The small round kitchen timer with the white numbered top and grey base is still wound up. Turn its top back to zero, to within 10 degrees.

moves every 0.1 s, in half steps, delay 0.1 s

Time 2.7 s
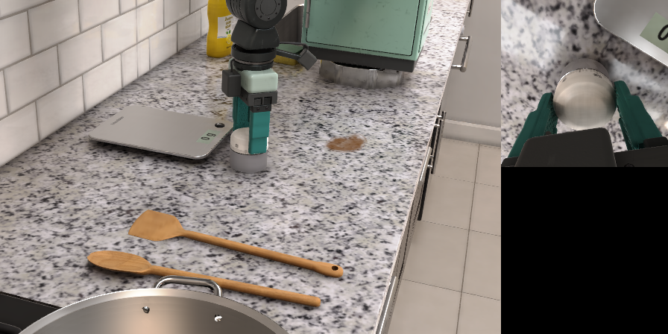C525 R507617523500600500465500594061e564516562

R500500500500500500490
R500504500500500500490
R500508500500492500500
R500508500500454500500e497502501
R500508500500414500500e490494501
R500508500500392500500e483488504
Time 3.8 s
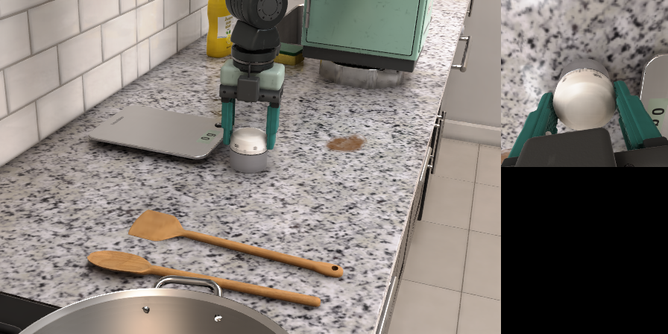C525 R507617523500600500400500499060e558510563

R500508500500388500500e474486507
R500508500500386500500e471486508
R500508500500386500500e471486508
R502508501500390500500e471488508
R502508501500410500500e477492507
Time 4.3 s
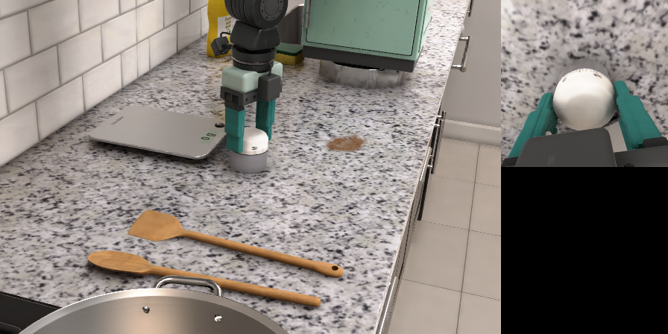C525 R507617523500600500440500420060e552506565

R502508501500436500500e482496506
R500508500500462500500e489500503
hold
hold
hold
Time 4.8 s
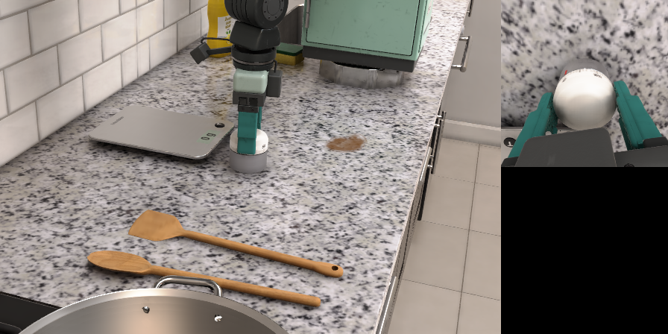C525 R507617523500600500486500401060e549504566

R501504503500500500534
R501500503
hold
R500494500
R497470501
R493442500
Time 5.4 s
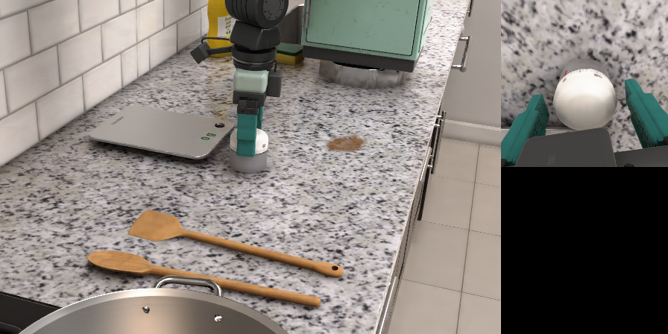C525 R507617523500600500486500401089e549503567

R485426505
R479424508
R476434508e498464518
R477450507e498476511
R486472503e499488506
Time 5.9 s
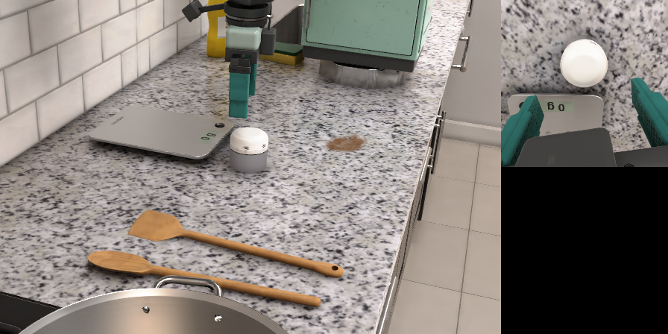C525 R503599524500600500486500401094e549492571

hold
hold
R500500500
hold
hold
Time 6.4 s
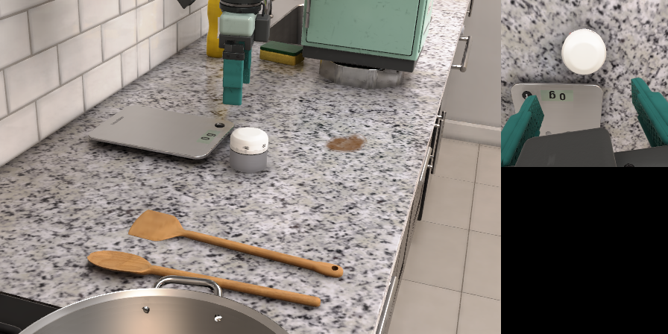C525 R501596525500600500486500401094e548491572

hold
hold
hold
hold
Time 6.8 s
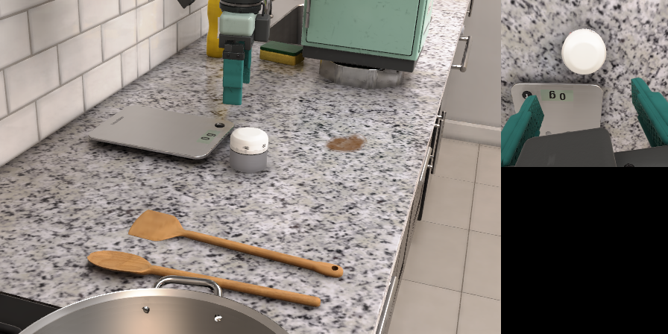C525 R501596525500600500486500401094e549491572

hold
hold
hold
hold
hold
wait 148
done
